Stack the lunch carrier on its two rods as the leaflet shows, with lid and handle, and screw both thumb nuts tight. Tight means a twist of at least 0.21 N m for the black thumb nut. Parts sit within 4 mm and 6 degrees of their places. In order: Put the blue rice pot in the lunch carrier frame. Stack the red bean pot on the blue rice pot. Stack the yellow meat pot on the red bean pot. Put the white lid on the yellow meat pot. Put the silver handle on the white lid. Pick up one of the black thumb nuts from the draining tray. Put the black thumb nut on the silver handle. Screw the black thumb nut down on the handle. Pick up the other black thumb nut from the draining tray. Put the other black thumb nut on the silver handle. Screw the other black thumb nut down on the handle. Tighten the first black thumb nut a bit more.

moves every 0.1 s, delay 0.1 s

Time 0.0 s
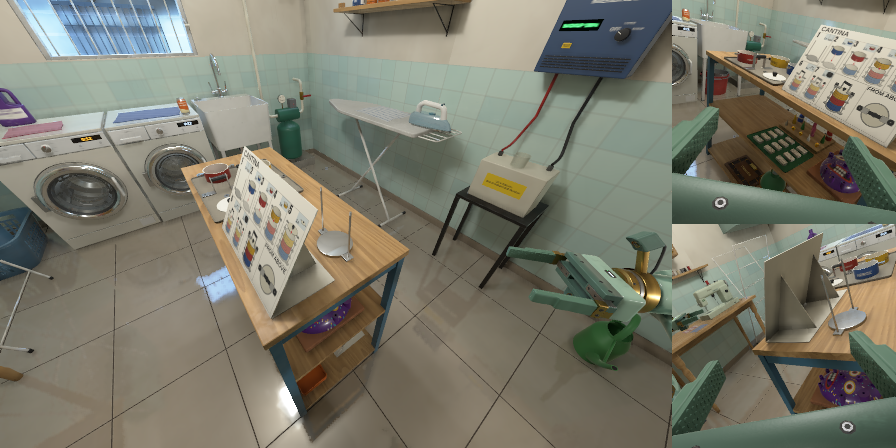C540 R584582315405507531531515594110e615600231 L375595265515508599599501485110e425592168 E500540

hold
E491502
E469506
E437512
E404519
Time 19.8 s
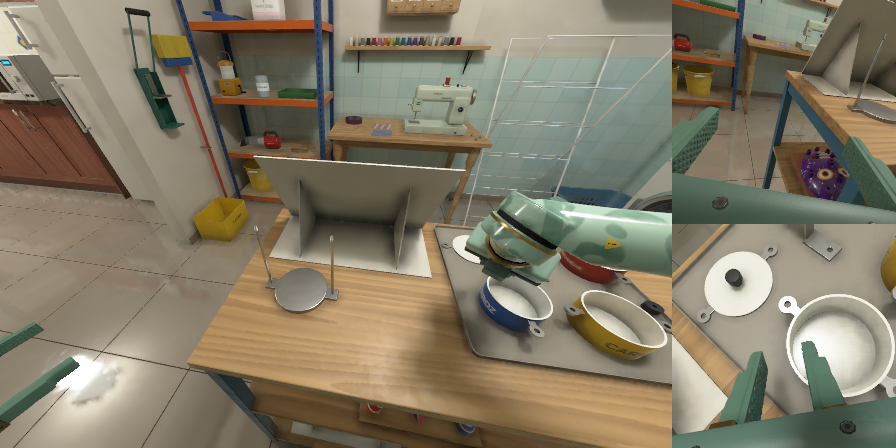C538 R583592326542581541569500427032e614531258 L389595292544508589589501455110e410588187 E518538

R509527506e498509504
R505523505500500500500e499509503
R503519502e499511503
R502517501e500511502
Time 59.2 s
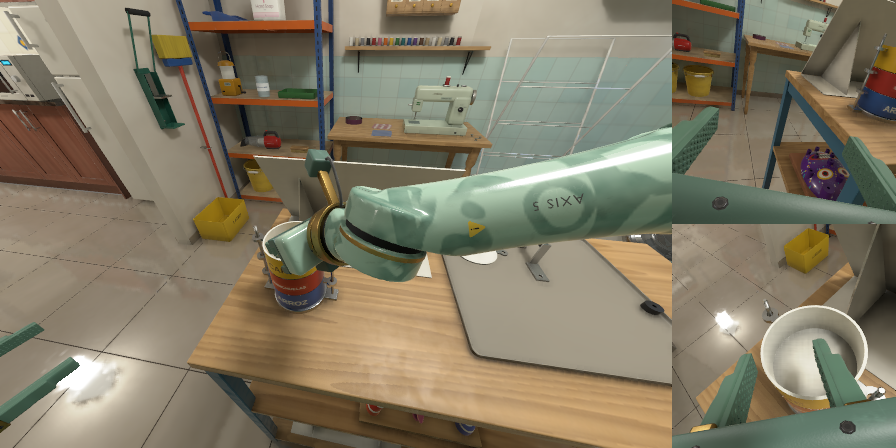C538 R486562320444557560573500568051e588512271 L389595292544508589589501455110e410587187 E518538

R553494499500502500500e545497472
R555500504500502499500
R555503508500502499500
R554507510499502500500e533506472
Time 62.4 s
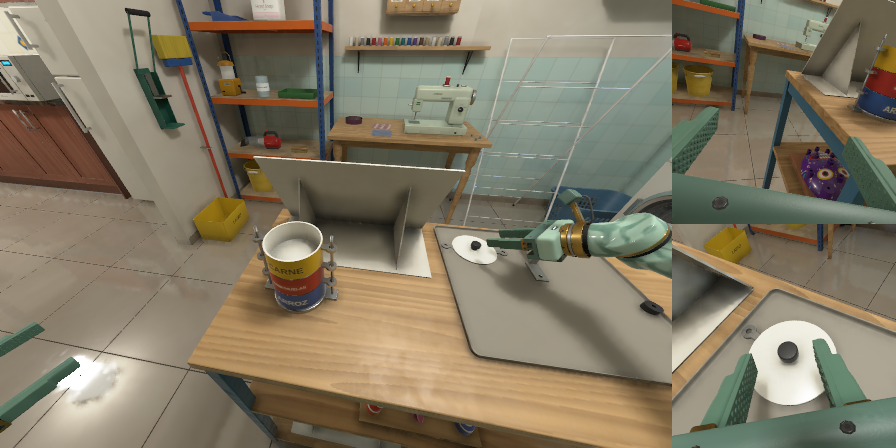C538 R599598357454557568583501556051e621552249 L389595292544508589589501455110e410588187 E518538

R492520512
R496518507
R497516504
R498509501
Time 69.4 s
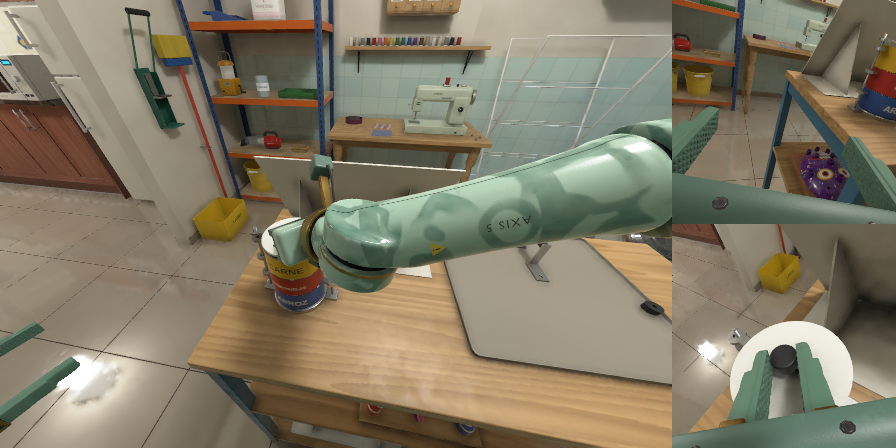C538 R481566329453551572584502554023e574513276 L389595292544508589589501455110e410588187 E518538

R501501499502500501500
R501504499
R500505499
R500504498
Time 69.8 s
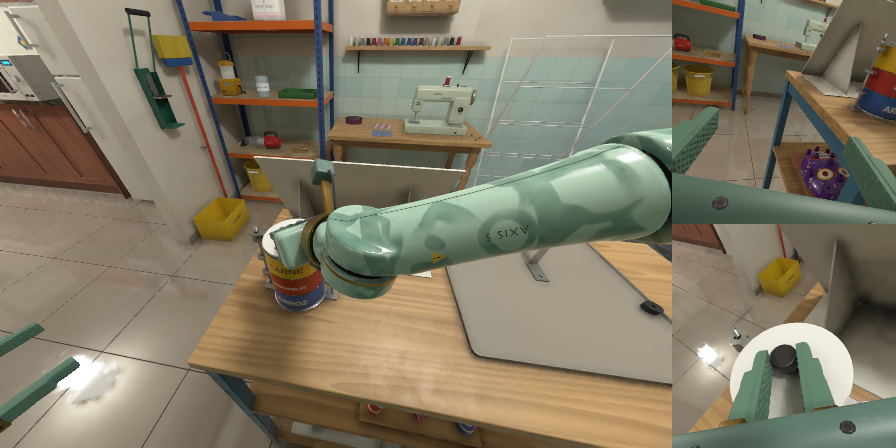C538 R482567330452549573584501554023e574515277 L389595292544508589589501455110e410588187 E518538

R501502498e500500500
R501502498499499501500e502499499
hold
hold
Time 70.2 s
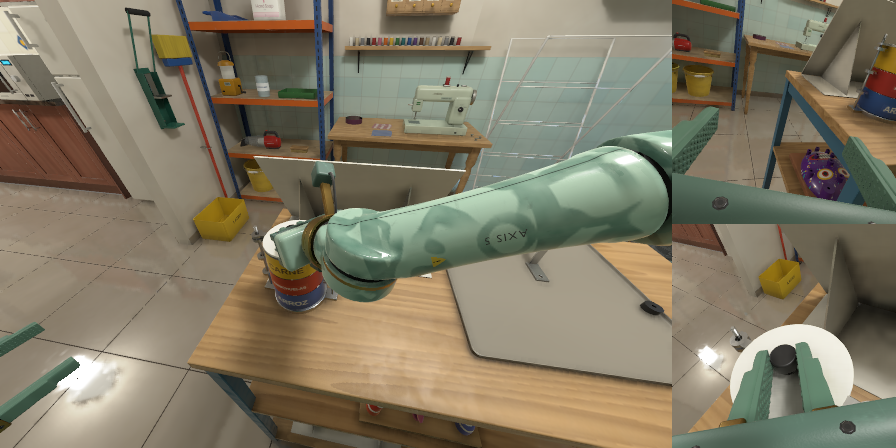C538 R482567330452548573584501555022e574515277 L389595292544508589589501455110e410588187 E518538

R500500498501500501500
R500498498502500503500
R501497498e503502500
R502497499501500502500e501495498
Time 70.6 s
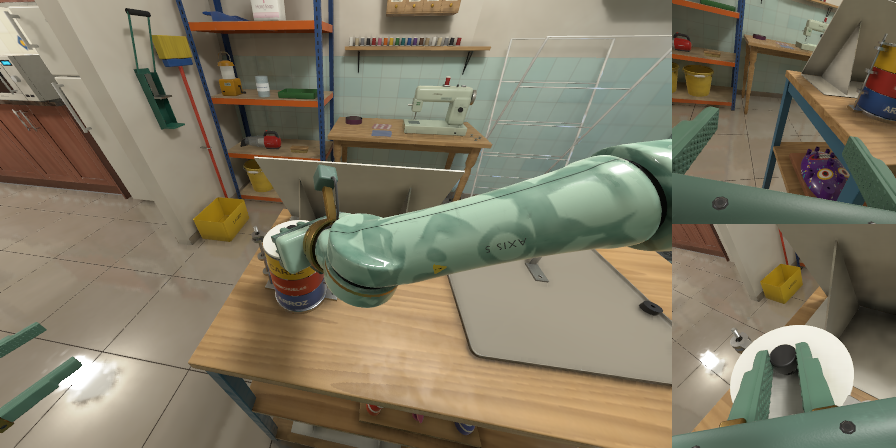C538 R482567330451545574584502554022e575516277 L389595292544508589589501455110e410588187 E518538

R502498499e499495498
R502498500e501498499
hold
hold
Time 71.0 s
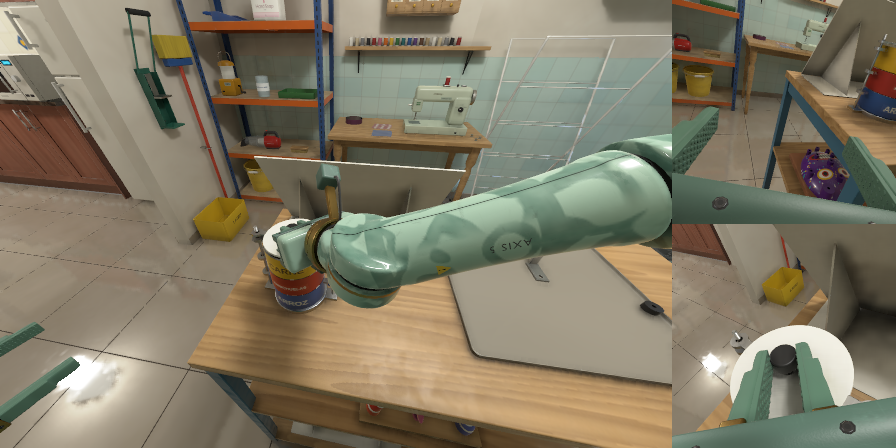C538 R482566330450544575584503555022e575515277 L389595292544508589589501455110e410588187 E518538

R502499499
hold
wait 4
R501500499498500499500
R501502499497499498500
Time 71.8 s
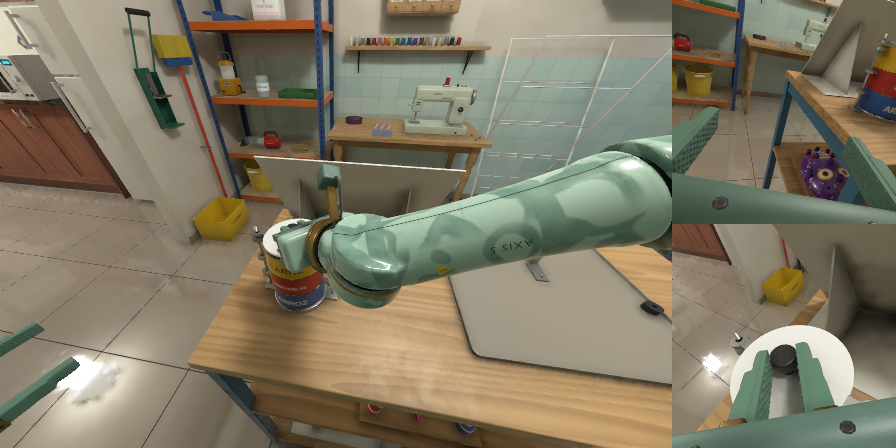C538 R482566330450545574584503555022e575515277 L389595292544508589589501455110e410588187 E518538

R501504499
R501505499
hold
hold
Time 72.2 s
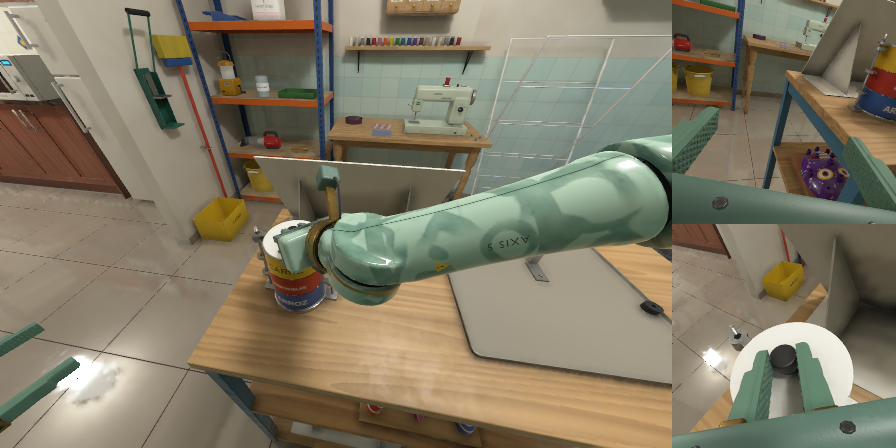C538 R482568330450546573583503555022e575515277 L389595292544508589589501455110e410588187 E518538

hold
R500500500499500500514
hold
hold
hold
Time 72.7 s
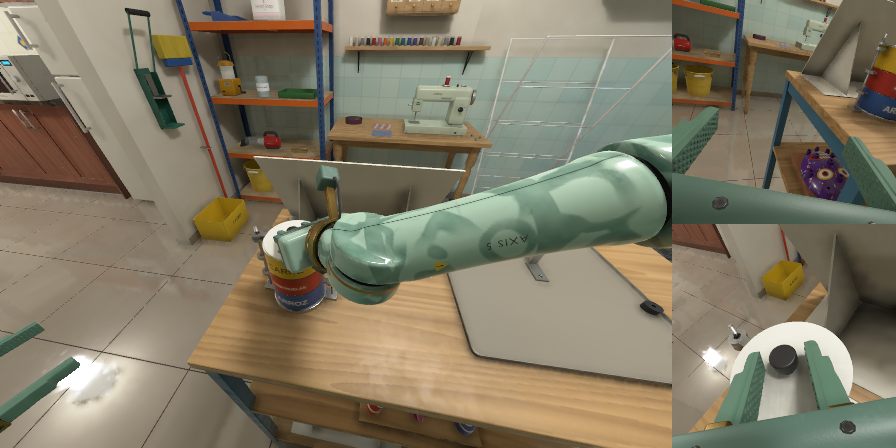C538 R482568330450547573583503555036e575515277 L389595292544508589589501455110e410588187 E518538

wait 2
R502488499
R506477500500501499508
R523478502500504499500e514481487
R540485505499506500500e527486484
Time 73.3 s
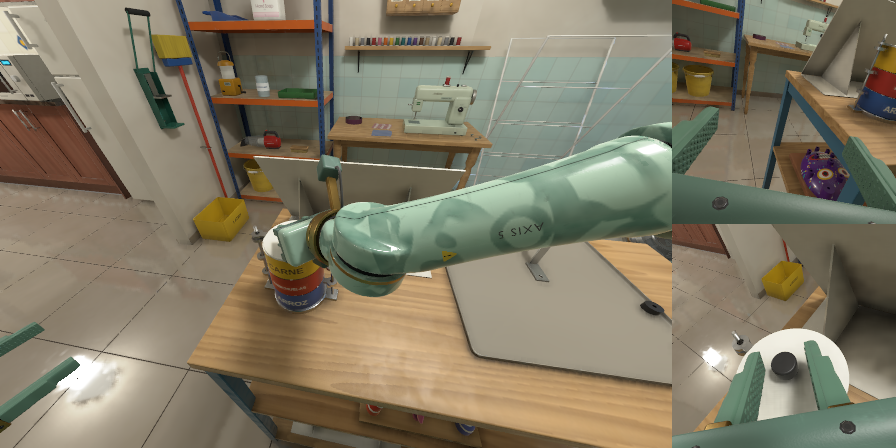C538 R483563330451547573584503555044e576512275 L389595292544508589589501455110e410588187 E518538

R551495507499508500500e534494484
R554502508499508499500e534499484
R555506508498509499500e535502483
R556506507498509499500e533502481
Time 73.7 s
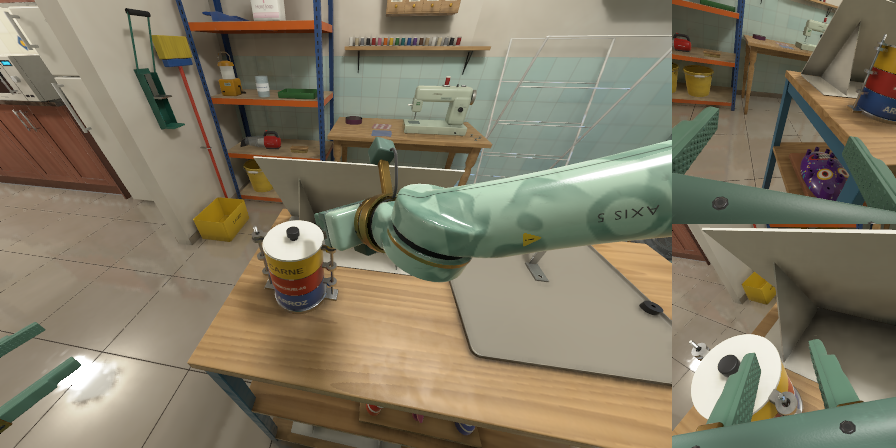C538 R506561333460549578590503544044e593509267 L389595292544508589589501455110e410588187 E518538

R555506507499509499500e532503480
R555506507499509499500e530503479
R555506507499508499500e528504478
R555505507499508499500e527505477
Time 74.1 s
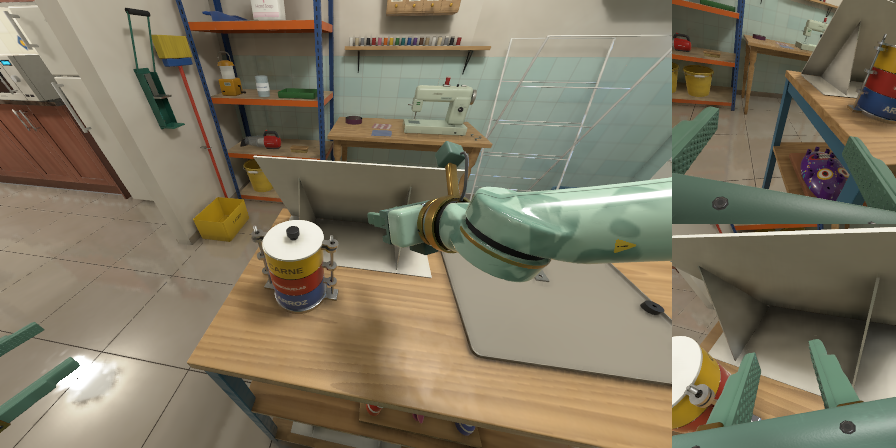C538 R527563335470550581594503534044e603510260 L389595292544508589589501455110e410588187 E518538

R555506507498509500500e525506477
R556505507498509500500e523505476
R556505506499509499500e520507478
R555505506499509499500e522513478
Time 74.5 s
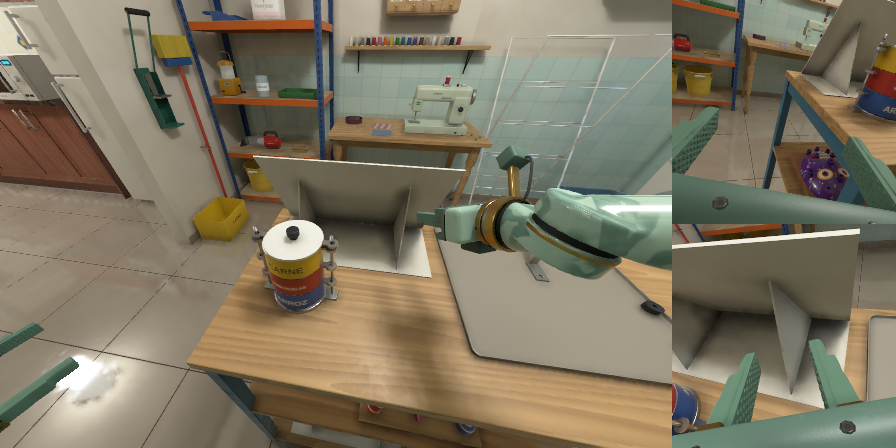C538 R554566338481552583598503520044e617513247 L389594292544508589589501455110e410588187 E518538

R555506506499509499500
R555506506499509499500
R555507506498509499500e514514483
R555508506498509499500e512514485
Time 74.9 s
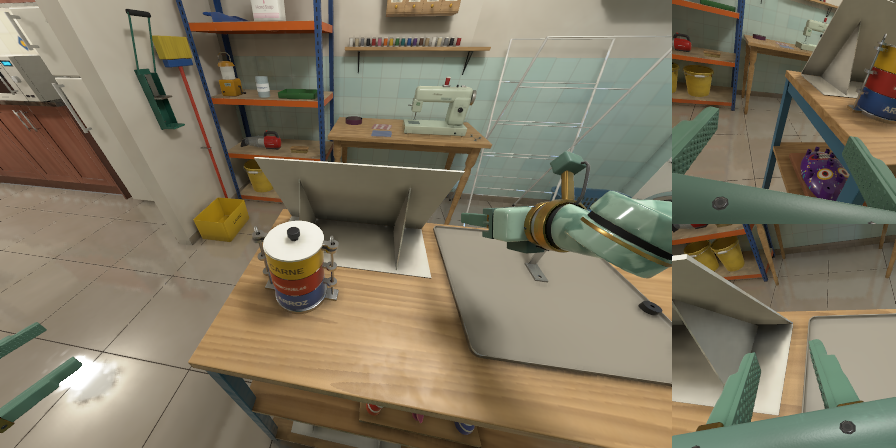C538 R575569341491553584600503509044e623519241 L389595292544508589589501455110e410588187 E518538

R555509506499509499500e509510487
R554509506499508499500
R554511505499508499500e507515491
R553513505499509499500
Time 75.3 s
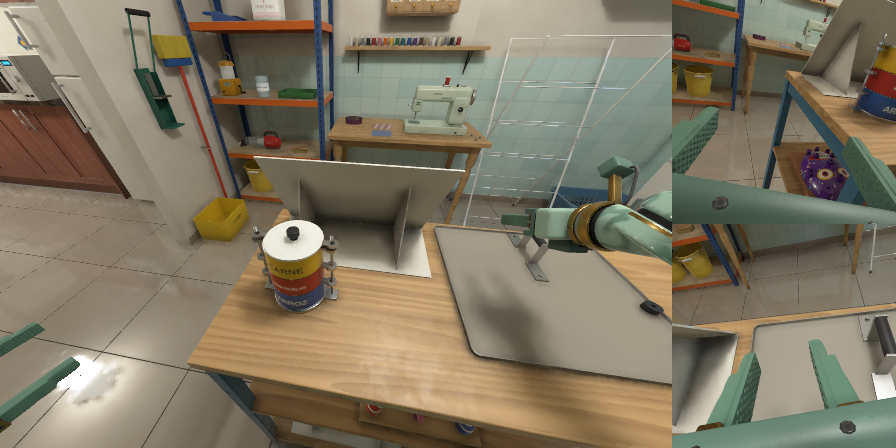C538 R599572343502555583600502496044e627523234 L389595292544508589589501455110e410588187 E518538

R552514505499509500500
R548514505499507500500
R537511504499506499500
R525508502500504499500
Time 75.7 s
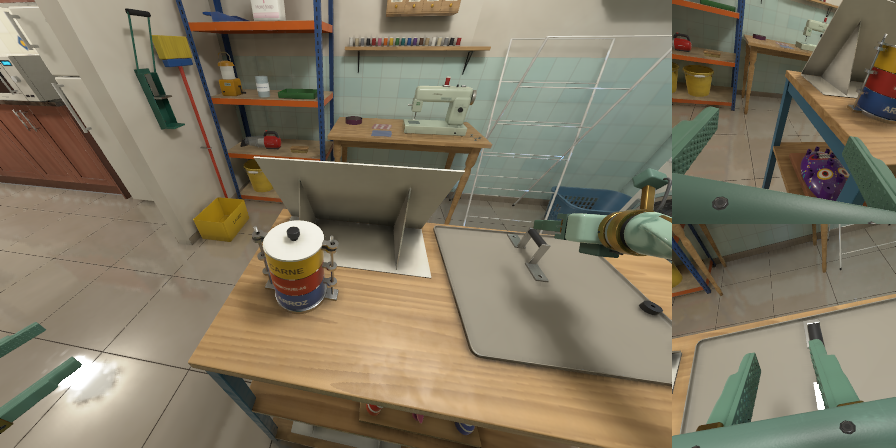C538 R623579346513557581599501484044e629530233 L389595292544508589589501455110e410588187 E518538

R513503501500502499500
R506501500
R501500500500501500500
hold
